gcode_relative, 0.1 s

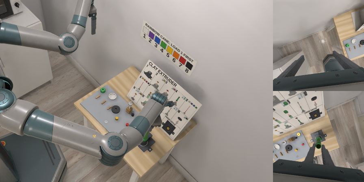R 677 -424 202, 0 0 -100, -31 -95 0, 26. L 675 308 310, 0 0 -100, 0 -100 0, 128. Base. Camera 146 -857 1434, 39 44 -81, 85 -51 13

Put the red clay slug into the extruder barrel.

T1 G91 G1 X0.0 Y0.0 Z0.0 A0.0 B0.0 C0.0 S32.2
